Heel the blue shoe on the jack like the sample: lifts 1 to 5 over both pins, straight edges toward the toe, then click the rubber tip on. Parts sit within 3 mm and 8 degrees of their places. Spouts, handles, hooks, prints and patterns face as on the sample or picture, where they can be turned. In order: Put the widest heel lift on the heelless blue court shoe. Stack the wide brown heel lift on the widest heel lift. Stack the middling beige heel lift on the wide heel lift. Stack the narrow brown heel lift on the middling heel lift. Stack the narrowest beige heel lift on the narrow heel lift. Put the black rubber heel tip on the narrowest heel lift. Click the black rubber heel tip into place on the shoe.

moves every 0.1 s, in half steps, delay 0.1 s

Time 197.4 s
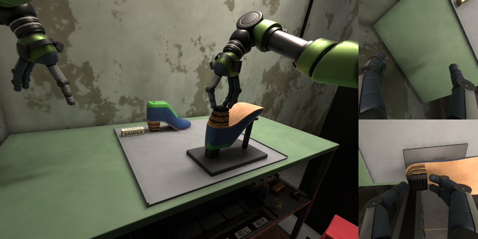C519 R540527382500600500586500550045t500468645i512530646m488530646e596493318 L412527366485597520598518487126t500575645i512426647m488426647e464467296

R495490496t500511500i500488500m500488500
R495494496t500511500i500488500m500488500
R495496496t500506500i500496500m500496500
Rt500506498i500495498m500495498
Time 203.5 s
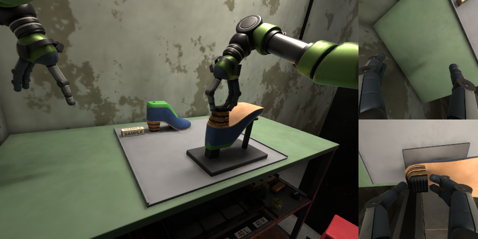C519 R541530382500600500587500550047t500467645i512531646m488531646e597493317 L412528366485597520598518487126t500575645i512426647m488426647e464467295

Rt500501500i500501500m500499500
Rt500501500i500500499
Ri500499500
Rt500503500m500498500
hold
hold
Rt500502499
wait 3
R502498499i500499500
R502496499
hold
hold
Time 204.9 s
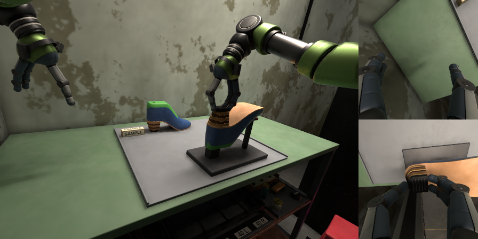C519 R541530382500600500587500550039t500471645i512527647m488527647e597493317 L412528366485597520598518487126t500575645i512426647m488426647e464467295

hold
Rt500501500m500499500
Rt500501500i500500499m500501500
Rt500498500i500502500m500502500
Rt500497500i500503500m500503500
hold
Rt500499500i500503500m500503500
R502494496t500493500i500508500m500508500
R500486493t500485500i500516500m500516500
R497476479504500507500t500483500i500517500m500517500
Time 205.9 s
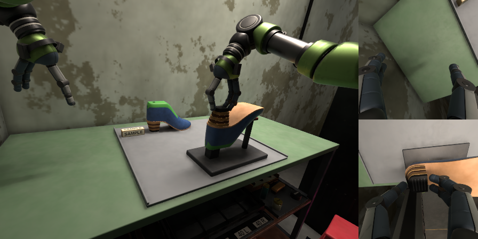C519 R541530382500600500587500550047t500467645i512531646m488532647e597493317 L413528366485597520598518487126t500575645i512426647m488426647e464467295

R490466460512500516500
R487464443522500529500
R486470434533500543500
R485472425535500547500
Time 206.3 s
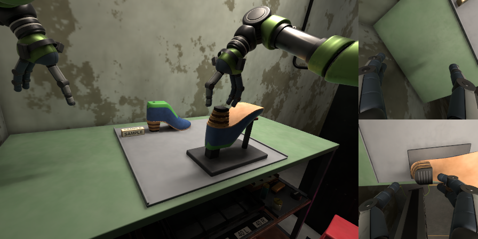C519 R539525377492600506586504550079t500451646i512547646m488548647e601493310 L412528367485597520598518487126t500575645i512426647m488426647e464467295

R481472414527500542500
R476470405515498540500
R471472401503496540500
R473476409498496539500
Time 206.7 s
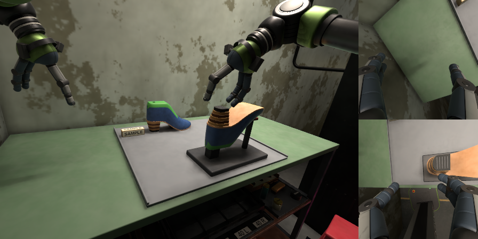C519 R535520363467592522584517552081t500451645i512548646m488548647e616486290 L413528366485597521598518487126t500575645i512426647m488426647e464467296

R478478420499496533500
R485482439501498525500
R493486460
R497490479
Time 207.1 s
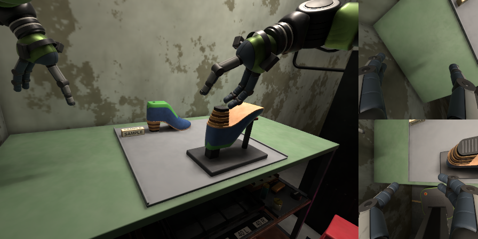C519 R530516349449584521577533554081t500451645i512548646m488548647e628479281 L412528366485597520598518487126t500575645i512426647m488426647e464467296

hold
hold
hold
hold
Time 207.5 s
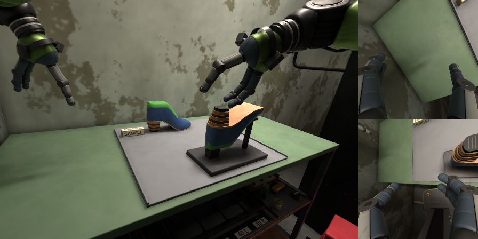C519 R529515347447582521576535554081t500451645i512548646m488548647e632477281 L413528366485597520598518487126t500575645i512426647m488426647e464467296

hold
hold
hold
hold
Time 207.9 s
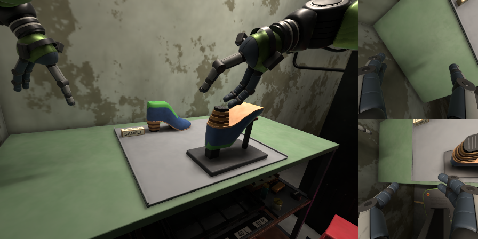C519 R529515347447582521576535554081t500451645i512548646m488548647e631477281 L413528366485597520598518487126t500575645i512426647m488426647e464467296

hold
hold
hold
hold
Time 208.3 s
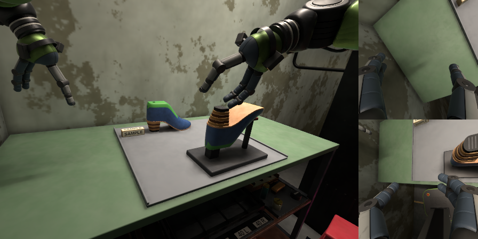C519 R529515347447582521576535554081t500451645i512548646m488548647e631477281 L412528366485597520598518487126t500575645i512426647m488426647e464467296

done
